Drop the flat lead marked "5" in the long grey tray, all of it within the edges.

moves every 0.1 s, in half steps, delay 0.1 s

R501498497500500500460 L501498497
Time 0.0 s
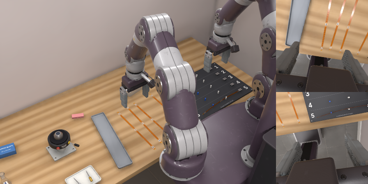C542 R580720537500600501581500559094e595611492 L496740504500600500581500558094e511631460

R507508503502508499460
R515526512504522499460
R523546520507538500473
R533562528511552498500
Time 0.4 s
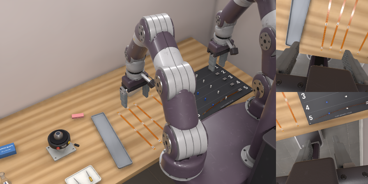C542 R582724539500600502587499549031e595612495 L496740503500600500581500558094e511631460

R537572530513558498500
R537574530513560498500
R536576529513560498500
R533576528513560498500
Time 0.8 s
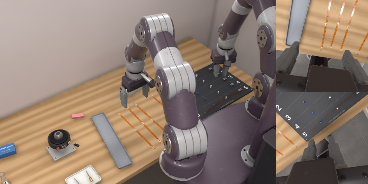C542 R590740546504599509600495508028e595621506 L496740504500600500581500558094e511631460

R531578525513562498500
R529580521515560497500
R526580521515560497500
R523580516513560498500
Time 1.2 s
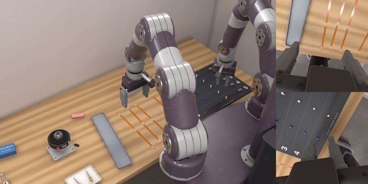C542 R596759552511598515593495463028e596636514 L496740504500600500581500558094e511631460

R518576512512556497500
R513566508512548497500
R507550503511536498500
R502532499507524500500
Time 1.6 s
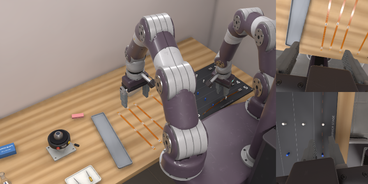C542 R600775554519597516571498429028e595655515 L496740504500600500581500558094e511631460

R502518499504514499500
R502506499503506501500
hold
R499496498
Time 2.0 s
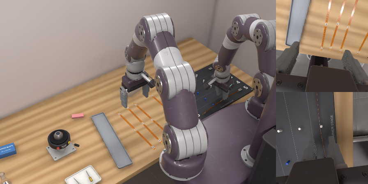C542 R600779554520597516564500423028e595661515 L496740504500600500581500558094e511631460

hold
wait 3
R499496496
hold
hold
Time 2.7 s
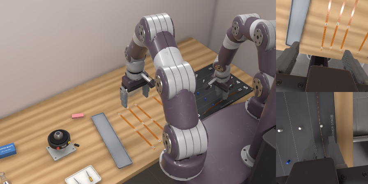C542 R600779554520597517564500423028e595660514 L496740504500600500581500558094e511631460

R499500498
R500510500
R502518499
R502522499502500499500
R502522499
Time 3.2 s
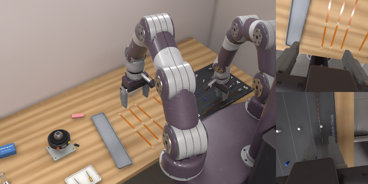C542 R600781554520597517564500423028e595663515 L496740504500600500581500558094e511631460

R501520497
R502516499
R501510497
R499506498
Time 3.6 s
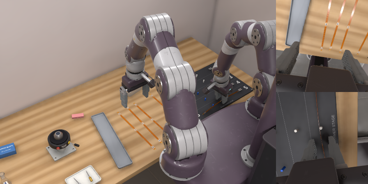C542 R601786555520596517564500423028e595667515 L496740504500600500581500558094e511631460

hold
hold
hold
R501498497500500500472
hold
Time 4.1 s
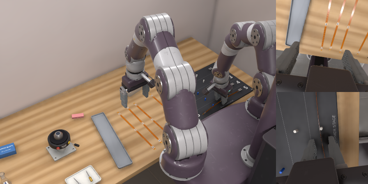C542 R600787555520596517564500423028e595668515 L496740504500600500581500558094e511631460

hold
hold
R499494498
R499488498
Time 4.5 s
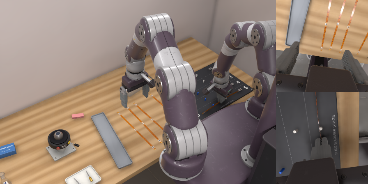C542 R601787555520596517564500423001e595668515 L496740504500600500581500558094e511631460

R501480497
R501470497
R501462497
R501458497
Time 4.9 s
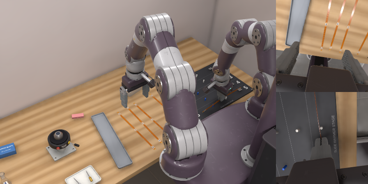C542 R600783555520596517564500423001e595665515 L496740504500600500581500558094e511631460

R501464497
hold
hold
hold
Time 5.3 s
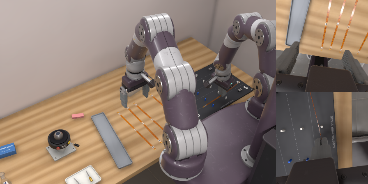C542 R601776555520596517564500423001e595659514 L496740503500600500581500558094e511631460

hold
hold
hold
hold
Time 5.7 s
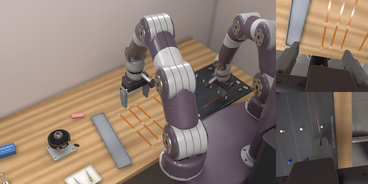C542 R601777555520596517564500423001e595659514 L496740504500600500581500558094e511631460

hold
hold
hold
hold
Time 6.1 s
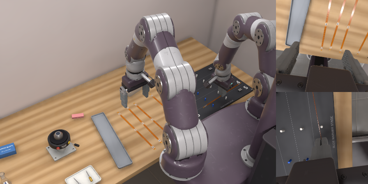C542 R601777555520596517564500423001e595659514 L496740504500600500581500558094e511631460

hold
hold
hold
R495496496500498500500 L498498497
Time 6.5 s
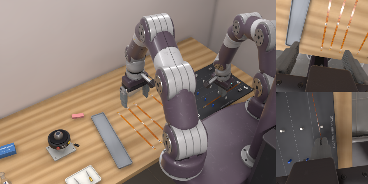C542 R601777555520596517564500423001e595659514 L496740504500600500581500558094e511631460

R478490488500494500500 L488498489
R457484479500488500500 L474496479
R432482466500480500500 L459496467
R413484460500474500500 L450496461
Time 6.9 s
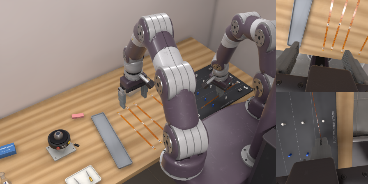C542 R596775553519596518568500426001e592657512 L493740502500600500581500558094e509630459

R405486456500472500500 L446494459
R405490456500472500500 L446494459
R403492457500472500500e443492473 L448496458e481498486
R405494456498472501500 L448496458
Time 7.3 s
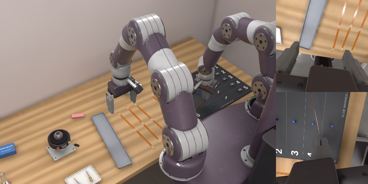C542 R576772544516596522581500441001e582655504 L482739493500600500581500558094e503628454

R404496454498470501500 L446496459
R405498456498470501500 L446496459
R403498457498472501500 L448496458
R402500455498472501500 L449496460
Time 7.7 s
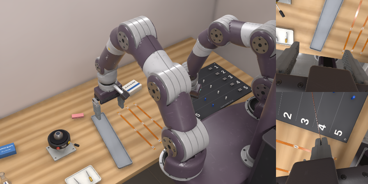C542 R555771534512596525592499460001e570654497 L470738485500600500581500558094e496628449

R402500455499472503500 L447496461
R403500457499472503500 L447496461
R403502457498470501500 L449498460
R400504456498470501500 L449498460
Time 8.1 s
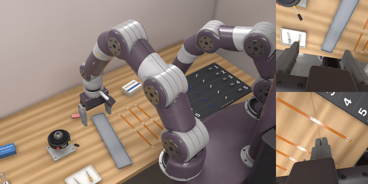C542 R534772525507596526598499479001e559656490 L458738476500600500581500558094e490628444

R402504455498472501500 L447496461
R403504457499472503500 L449496460
R403506457499470503500 L449498460
R403508457498470501500 L450498461
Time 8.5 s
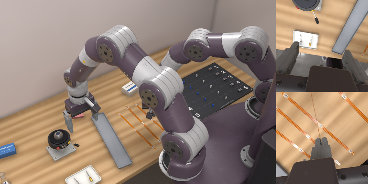C542 R512773515501596527600499500001e548660484 L446738468500600500582500558094e484629439

R403510457498472501500 L456496467
R403514457499472503500 L464498471
R406516457499470503500 L474498479
R406518457499470503500 L484498487
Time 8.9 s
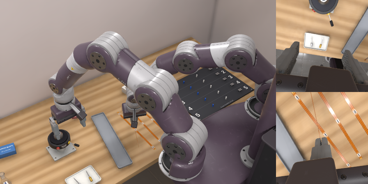C542 R491775506496596526598498521001e539669478 L436738460500600500581500558094e478631435

R418520461499474503500 L496498493
R433522468499478503500
R452522479499484503500
R472518487499490503500
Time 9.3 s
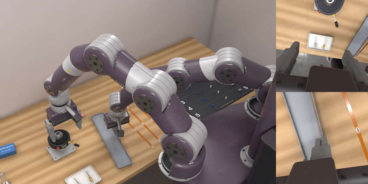C542 R473780497491597525592498539001e533682473 L434738458500600500581500558094e477632434

R487508495
R496500498
hold
hold
